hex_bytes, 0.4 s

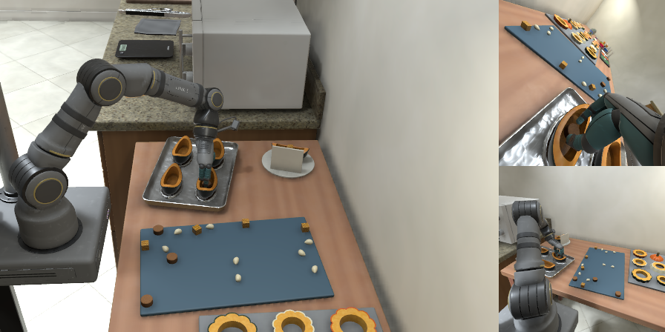R -73 844 1122, 0 100 0, -9 0 -100, 14, tips 13 20 104, 13 54 106, 6 37 56. Base. Camera 1746, 3 58 82, 100 -5 0

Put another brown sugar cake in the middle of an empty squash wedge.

798A7E65A800800800B707FE7D880080085B8007F47FC848800800800
